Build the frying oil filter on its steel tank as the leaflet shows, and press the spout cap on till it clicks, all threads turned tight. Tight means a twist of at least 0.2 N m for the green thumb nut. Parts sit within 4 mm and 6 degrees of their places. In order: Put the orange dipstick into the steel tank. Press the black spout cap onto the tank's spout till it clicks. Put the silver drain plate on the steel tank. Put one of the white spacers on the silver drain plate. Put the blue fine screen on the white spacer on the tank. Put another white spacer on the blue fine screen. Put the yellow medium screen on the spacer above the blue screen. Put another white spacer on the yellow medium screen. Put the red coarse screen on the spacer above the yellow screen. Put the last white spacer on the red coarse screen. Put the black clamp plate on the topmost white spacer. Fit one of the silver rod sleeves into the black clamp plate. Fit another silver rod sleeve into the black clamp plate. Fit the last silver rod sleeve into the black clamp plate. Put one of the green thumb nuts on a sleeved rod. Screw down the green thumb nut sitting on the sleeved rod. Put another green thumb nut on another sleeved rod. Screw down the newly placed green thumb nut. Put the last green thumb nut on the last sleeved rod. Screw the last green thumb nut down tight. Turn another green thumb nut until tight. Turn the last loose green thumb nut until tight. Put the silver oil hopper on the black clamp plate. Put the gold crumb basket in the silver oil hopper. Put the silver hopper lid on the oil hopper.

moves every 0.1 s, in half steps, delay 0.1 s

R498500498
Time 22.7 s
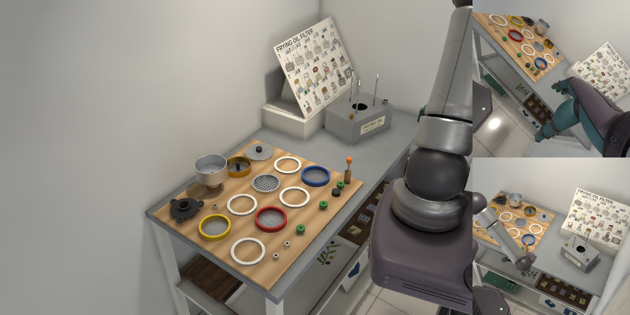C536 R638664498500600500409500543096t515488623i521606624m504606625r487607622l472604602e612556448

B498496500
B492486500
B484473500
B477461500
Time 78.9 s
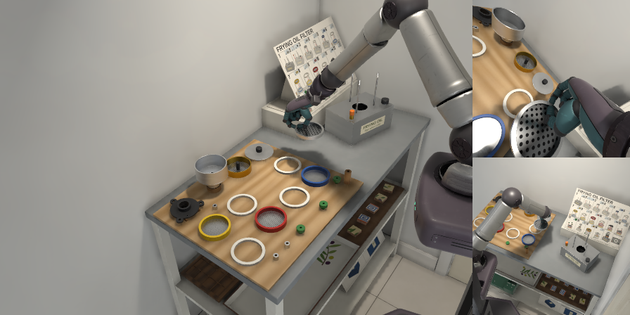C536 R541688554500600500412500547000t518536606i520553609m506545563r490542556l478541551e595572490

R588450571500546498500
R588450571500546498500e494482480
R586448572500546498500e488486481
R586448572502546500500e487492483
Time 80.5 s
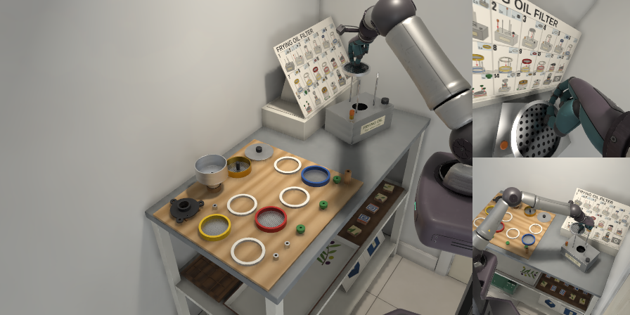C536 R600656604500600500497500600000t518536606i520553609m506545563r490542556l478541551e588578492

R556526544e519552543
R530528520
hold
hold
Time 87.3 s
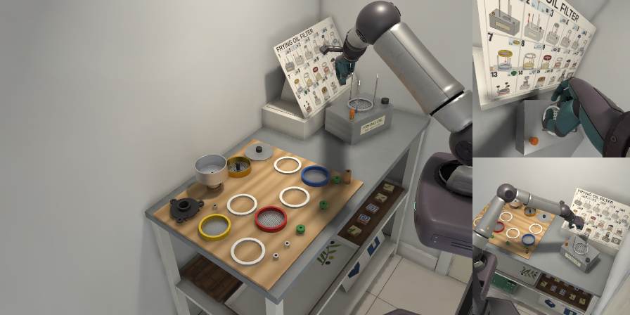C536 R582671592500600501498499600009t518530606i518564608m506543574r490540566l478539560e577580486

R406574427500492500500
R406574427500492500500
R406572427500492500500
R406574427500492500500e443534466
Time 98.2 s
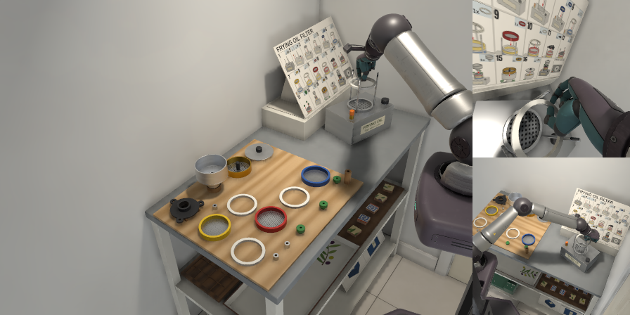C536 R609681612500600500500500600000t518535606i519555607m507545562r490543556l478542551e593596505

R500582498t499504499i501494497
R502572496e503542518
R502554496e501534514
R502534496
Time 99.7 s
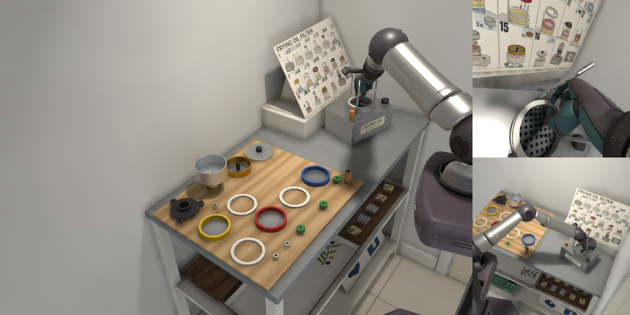C536 R609698612500600500500500600002t517533606i519556607m507545562r490543556l478542551e594604509

Rt500499499m500499506r500499503l501498505
Rt500501499m500500506r500498507l500499504
Rm500500506r500500504l500499503
Rm500500506r500500504l500500502
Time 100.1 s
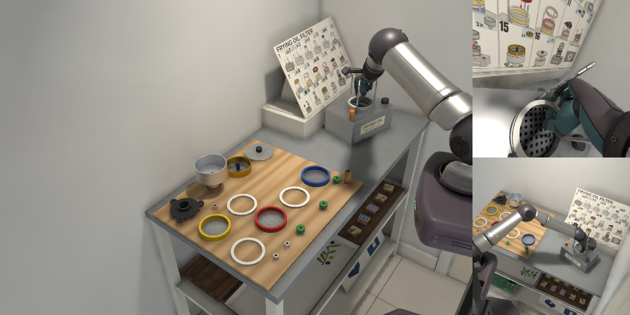C536 R609698612501600500500500600009t517530606i518563607m507544568r490541560l478540555e594604509

Rr500500502
Rr500500502l501500502
hold
Rr500499501l500500502
Rr500499501
R500480496l500500501
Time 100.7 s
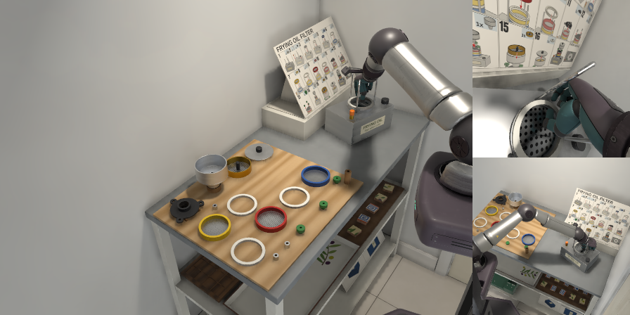C536 R609698612500600500500500600009t517530606i518564607m507544574r490540565l478540559e594604509

R500450496
R500414498
R502388498
R502372496
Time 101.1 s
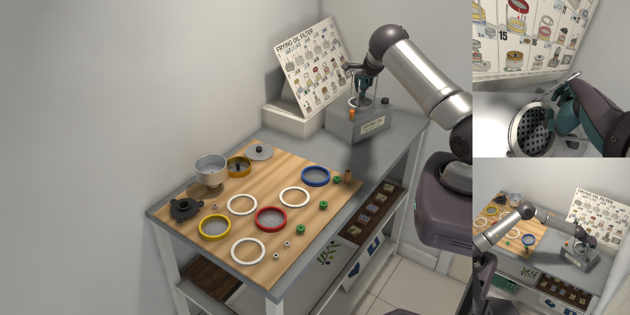C536 R609689612500600500500500600009t517530606i518564607m507544574r490540566l478539559e593597506

R502364496e492446471
R495364490i500501500e487448467
R485370483
R463402465
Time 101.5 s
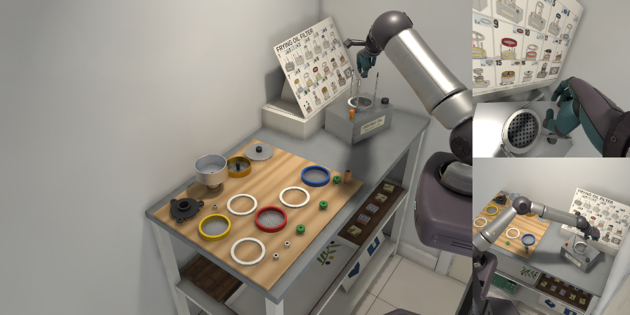C536 R608667611500600500500500600009t517530606i518564607m507544574r490540566l478539559e591587500

R437456443
R418510428500502500500
R412548423
R414566422
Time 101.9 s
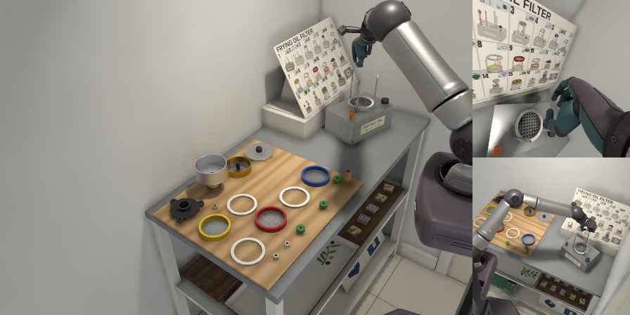C536 R597660602500600501501499600009t517530606i518565607m507544574r490540566l478539559e582580491

R416572422e438500455
R420574420498502500500
R421574418
R427576413
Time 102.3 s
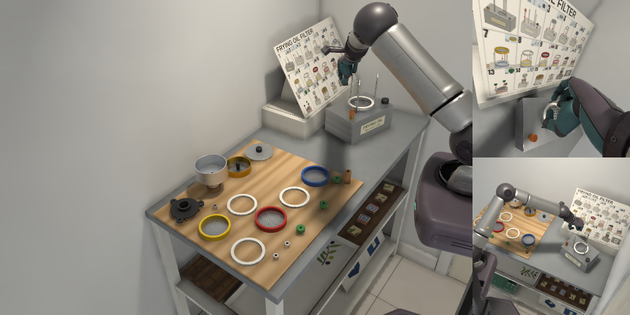C536 R584671591500600500501500600009t517530606i518565607m507544574r490540566l478539559e574580485

R433576409500502500500
R436576405
R442576404
R446576400
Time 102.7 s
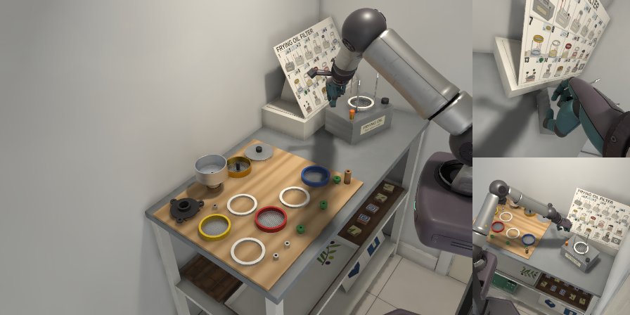C536 R572685576500600500502500600009t517530606i518565607m507544574r490540566l478539559e567581477

R452576397500502500500
R456576395
R460576395
R462576395
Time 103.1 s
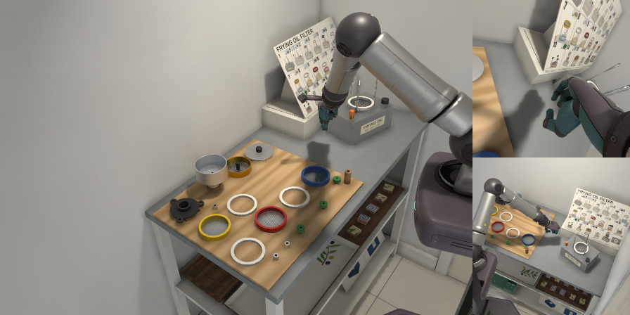C536 R562698559500600500503500600009t517530606i518565607m507544574r490540566l478539559e562581472

R462574395
R466568400e483516491
R471558416500502500500e481518491
R481540441e486516495
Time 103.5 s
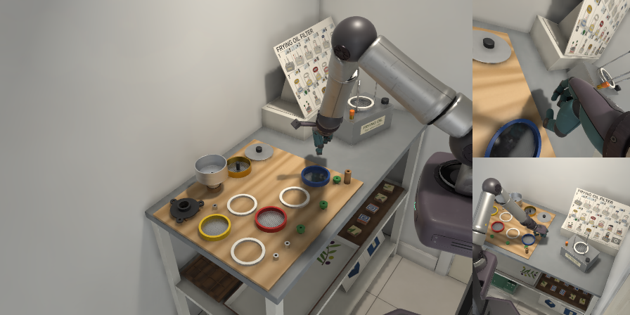C536 R555711541500600500503500600009t517530606i518565607m507544574r490540566l478539559e560582470

R489522467e490510497
Re496504498
hold
hold
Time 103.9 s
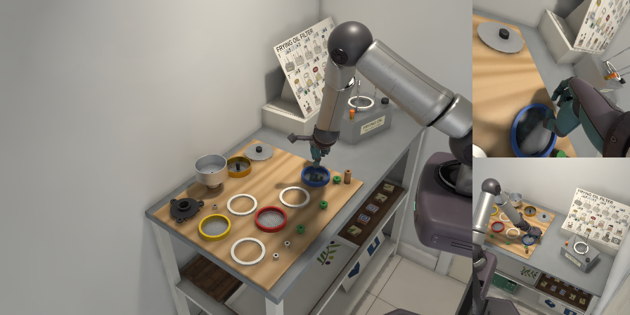C536 R553716533500600501504499600009t517530606i518565607m507544574r490540566l478539559e558584469

hold
hold
hold
R502500504
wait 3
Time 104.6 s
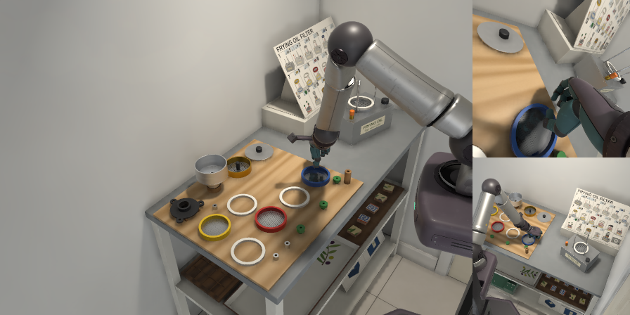C536 R552716534500600500504500600009t517530606i518565607m507544574r490540566l478539559e558585470

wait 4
R502514498
R504530496
R504536496
R502530498
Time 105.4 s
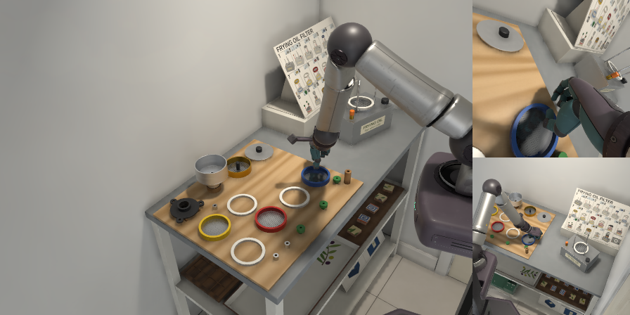C536 R553719533500600500504500600009t517530606i518565607m507544574r490540566l478539559e558587472

R502520500
R502516498
R502510498
hold
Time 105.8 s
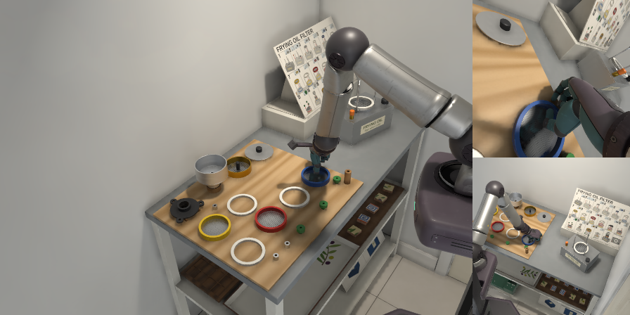C536 R553723533500600500504500600009t517530606i518565607m507544574r490540566l478539559e558589474

hold
R502500500t500505500i500495500
hold
Ri500495500
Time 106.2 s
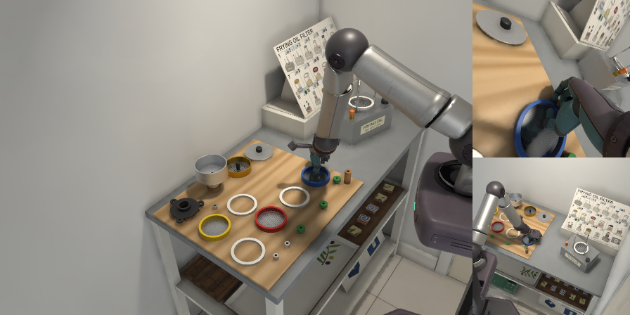C536 R553724533500600500504500600005t517532606i518562608m507544574r490540566l478539559e558590474

Ri500495500
Ri500495500
Rt500501500i500495500
Rt500502500i500495500
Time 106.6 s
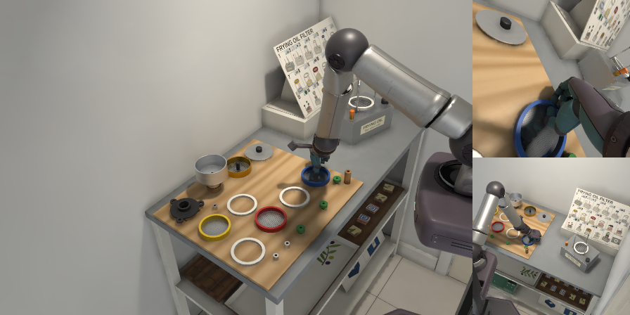C536 R553724533500600500504500600000t517535606i519556608m507544574r490540566l478539559e558590475

Rt501503500i501495500
Rt500500499i500499499
Rt501502498i501498498m500500499r500500499l501500499
Rt501505496i501496496m500500497r500500497l501500497
Rt501505497i501496497
R502496500t500505498i500495498m500500497r500500497l501500497
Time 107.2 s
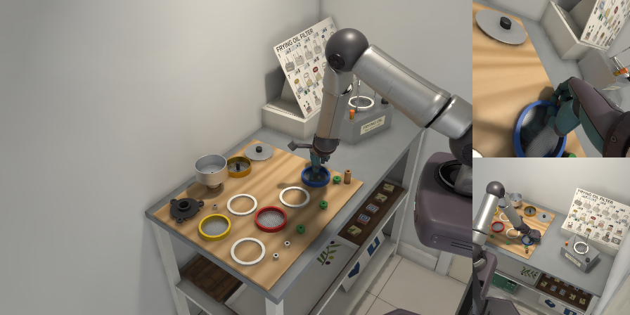C536 R553724533500600500504500600000t518536606i519554607m507544573r490540564l479540558e558590475

R502490500m500500497r500500497
R502482500i501495498m500500497l500500498
R502470500m500500497r500500497l500500498
R502462500
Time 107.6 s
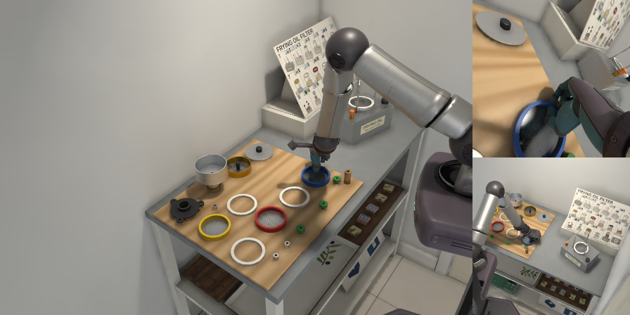C536 R553723533500600500504500600000t517536606i519553608m507544569r490540561l479540555e558589474

R502468498m500500497r500501497l500501498
hold
Rm500500497l500501498
R502498500m500501498r500501499
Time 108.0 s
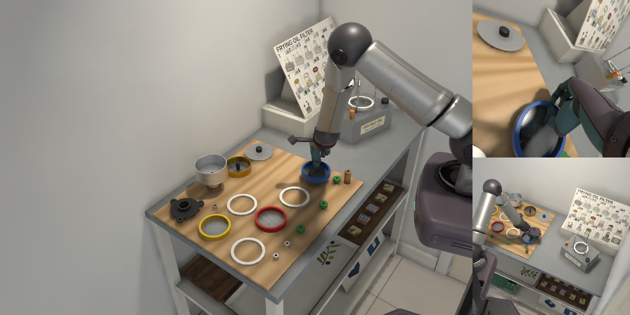C536 R553718533500600501504499600000t517536606i519553608m507544565r490541558l479540552e558585471

hold
hold
R502468500m500500499r499501499l500501500
R502436502
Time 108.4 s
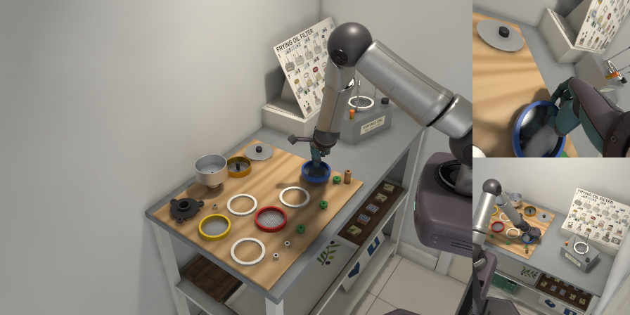C536 R553717533500600500504500600000t517536606i519553608m507545563r490541557l478541551e558585470

R506402506500498500500
R513384511
R518374521498496500500
R520372531
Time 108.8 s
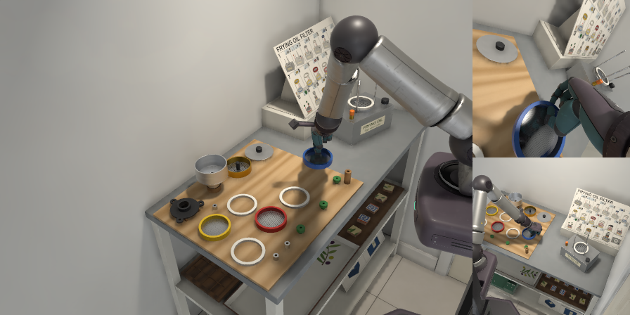C536 R554701535500600500504500600000t517536606i519553608m507545563r490542556l478542551e557578459

R532380546500496500500
R543390561500496500500
R556408578500494500500
R565426589
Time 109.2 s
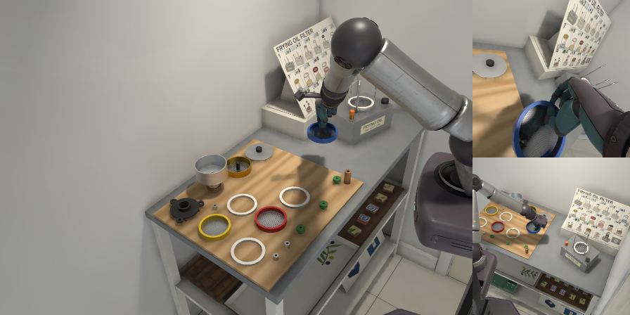C536 R559681543500600500501500600000t517536606i519553608m507545563r490542556l478542551e555575446

R570442599500496500500
R572454603500496500500
R574460605500496500500
R576462604502494500500e543506585
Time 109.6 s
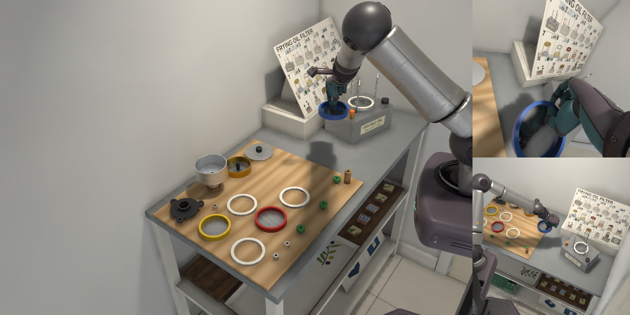C536 R572671562500600500498500600000t517536606i519553608m507545563r490542556l478542551e564571461

R574464605
R574464605500496502500
R574464605500496502500
R574462605500496500500
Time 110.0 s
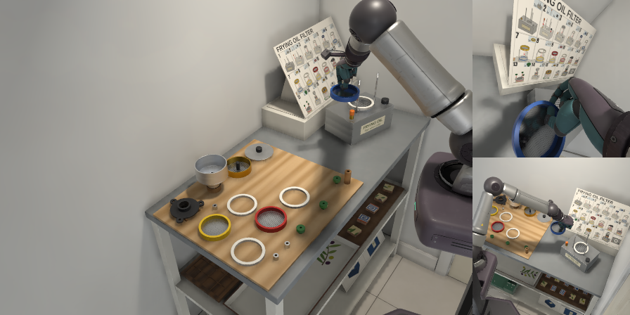C536 R583665578500600500495500600000t517536606i519553608m507545563r490542556l478542551e570573472

R574462605502496500500e549536582
R572464603502496500500e551544582
R574470603502496500500e557550584
R572476601500496500500e563556583
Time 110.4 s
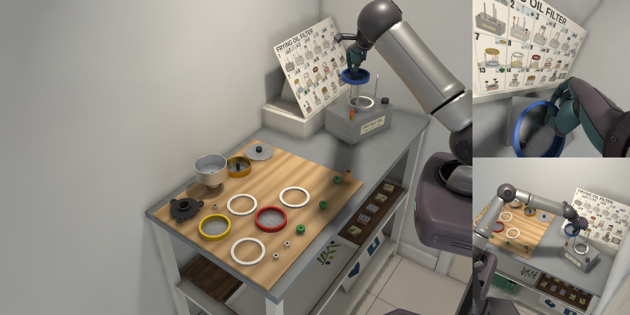C536 R597659599500600500492500600000t517536606i519553608m507545563r490542556l478542551e581581490

R563492585e560554574
R547506563e549548556
R527510534502500502500e529532532
hold
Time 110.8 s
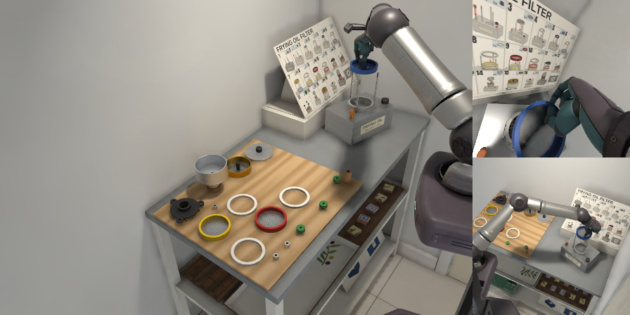C536 R606659611501600499491501600000t517536606i519553608m507545563r490542556l478542551e588588499

hold
hold
hold
hold
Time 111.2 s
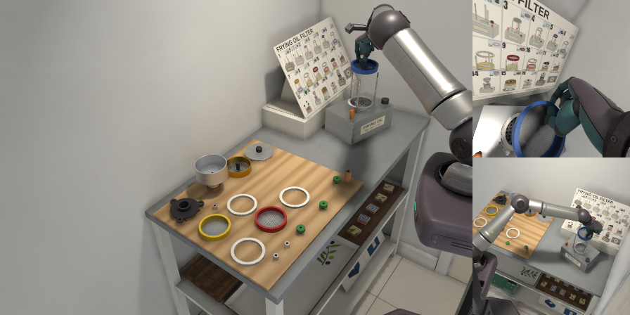C536 R606659612500600500491500600000t517536606i519553608m507545563r490542556l478542551e590590501

hold
R502496496
hold
hold
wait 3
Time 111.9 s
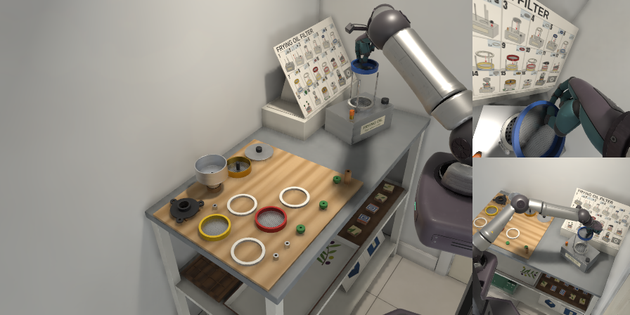C536 R607659612500600500491500600000t517536606i519553608m507545563r490542556l478542551e590590501

R502506496
R500518494
R500526494
R500530496
R500534496
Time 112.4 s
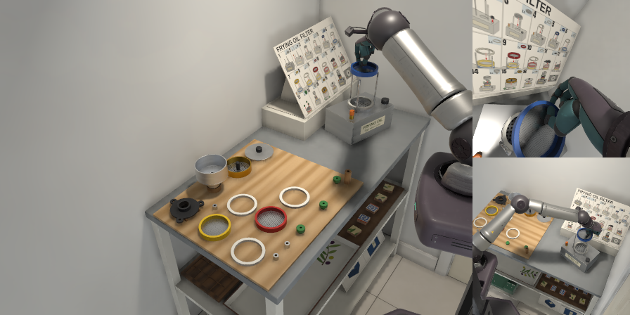C536 R606662612500600500492500600000t517536606i519553608m507545563r490542556l478542551e590590501

R502546496
R502564496
R502580496
R502592498e500542520
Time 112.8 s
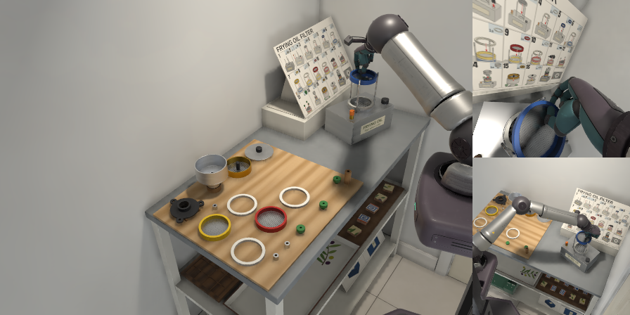C536 R606671612500600500491500600000t517536606i519553608m507545563r490542556l478542551e590593502

R502594498e500548522
R500590498
R500582496
R500562496
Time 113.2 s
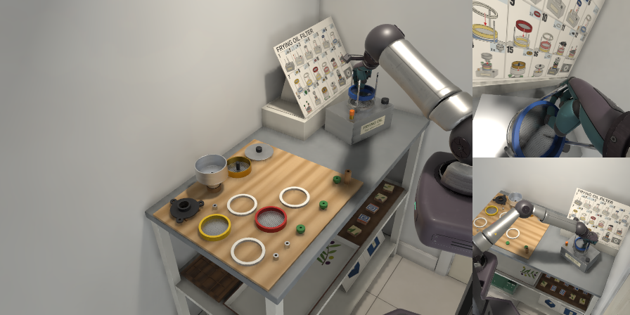C536 R606688612500600500491500600000t517536606i519553608m507545563r490542556l478542551e590600506

R502540496
R502518498
hold
hold
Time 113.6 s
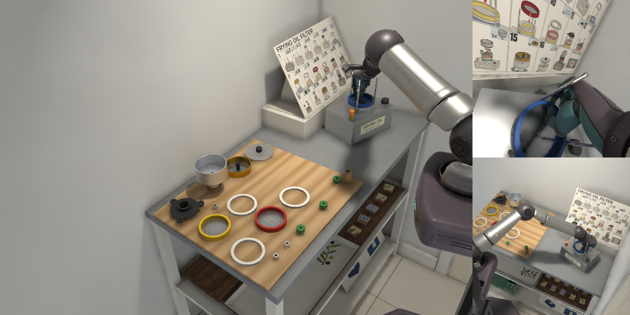C536 R606695612500600500491500600000t518536606i519553608m507545563r490542556l478542551e591604508

hold
Rt500503499i500497499
Rt500500501i500499500
Rt500498500i500502500
Rt500495501i500504500
Rt500492500i499510500m500499503r500499502l500499501
Rt500494501i499509500m500499507r501497503l500500503
Rt500499500i499505500m500498507r500499506l500499504
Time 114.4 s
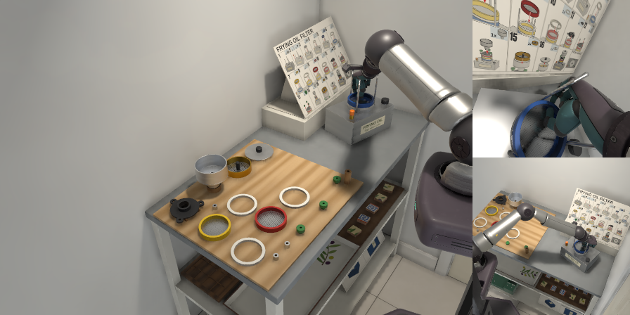C536 R607695612500600500491500600005t517531607i519558608m507544563r490542557l478542551e591605508

Rm499500506r500500504
Rt500502499m499500505r500499503l501497504
Rr500500502l501498503
Rr500500502l501499503
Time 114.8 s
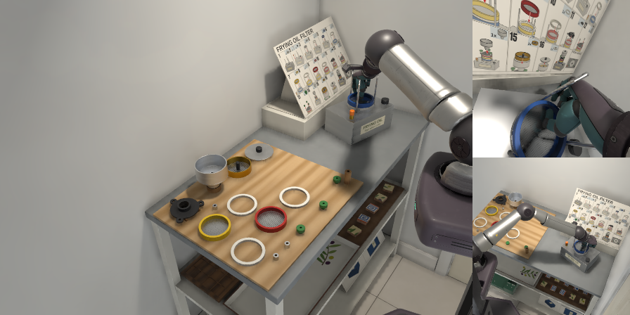C536 R607695612500600500491500600008t517530607i518564608m506543572r490540562l478540556e591605508

Rr500500502
Rr500500502
Rl500500501
R502494496
R502468496
R500436496r500500501
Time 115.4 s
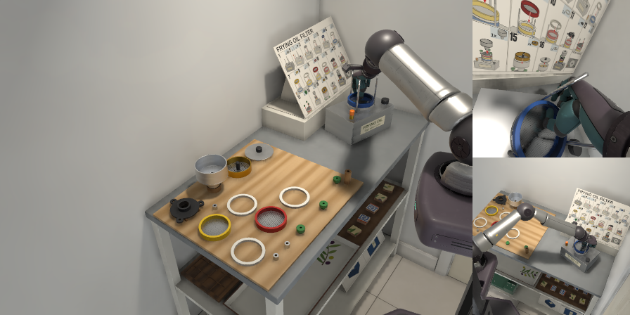C536 R607695612500600500491500600007t517531606i518564608m506543573r490540565l479539559e591604508

R500400498
R502380498t500499500i500501499
R502368498e492450475
R499366492i500501500e492450473
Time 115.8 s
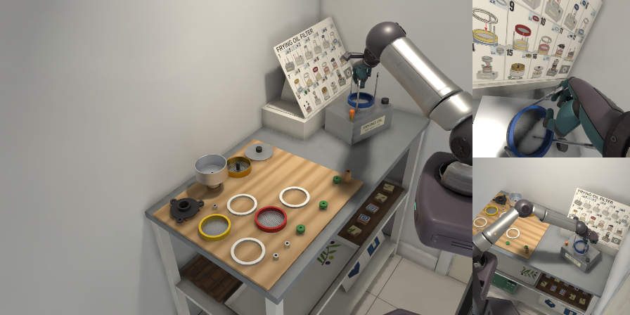C536 R607678612500600500492500600008t517530606i518564608m506543573r490540566l479539560e590595504

R482378473500496500500m500500501e481444461
R466398452500494500500e474434448
R446444426500488500500e465430437
R433488409500482500500e465434433
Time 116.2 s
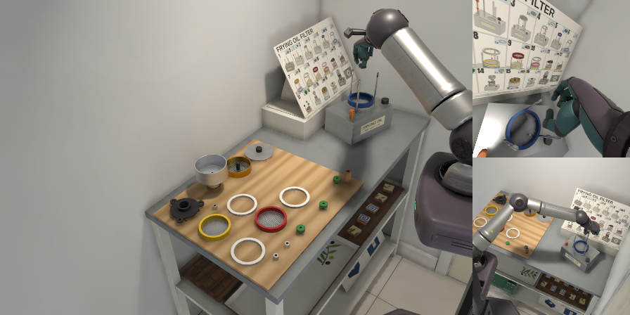C536 R603658607500600501489499599009t517530606i518565608m506543574r490540566l479539560e586584495

R424526400498476500500
R424546400498472500500
R426554401498470500500
R426558401500470500500
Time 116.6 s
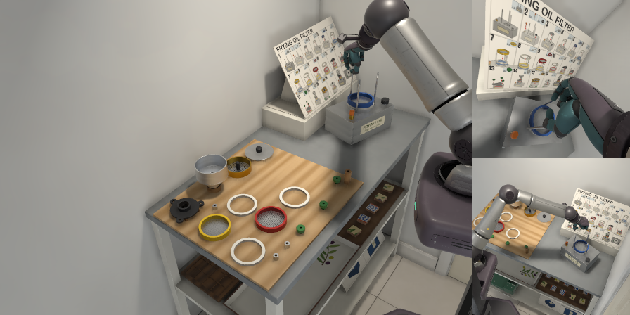C536 R591661593500600500478500597009t517530606i518565608m506543574r490540566l479539560e582576487

R426558401500470500500
R426558401500470500500e504472470
R428558403500470500500
R428558403500470500500
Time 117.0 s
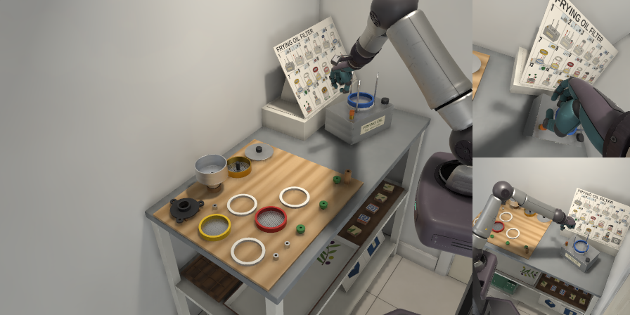C536 R577673574500600500458500591009t517530606i518565608m506543574r490540566l479539560e584568480

R426558401500470500500
R426556401498472500500
R426556401498472500500e493498492
R428558403500470500500e479506494
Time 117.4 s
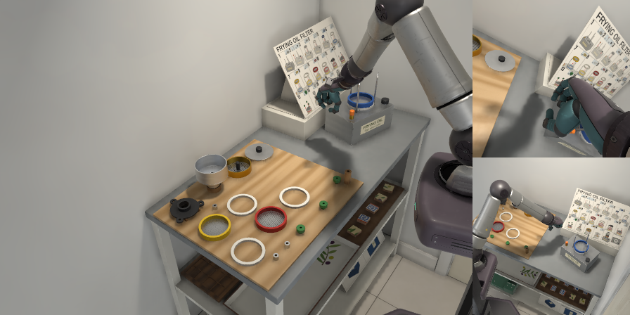C536 R565682560500600500445500583009t517530606i518565608m506543574r490540566l479539560e585566478

R428560403500470500500
R428560403500470500500
R428558403500470500500
R426558403500470500500
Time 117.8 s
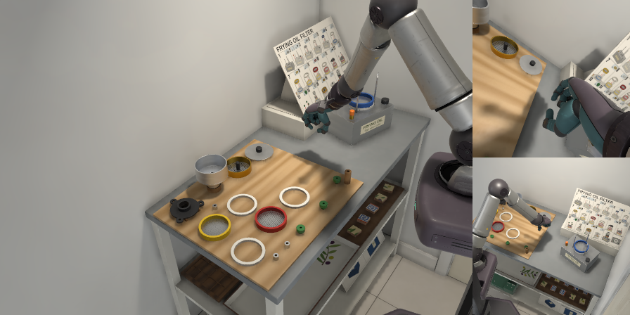C536 R552692544500600500431500573009t517530606i518565608m506543574r490540566l479539560e580568477

R426558403500470500500
R428558403500470500500
R428558403500470500500
R428558403500472500500e439542467
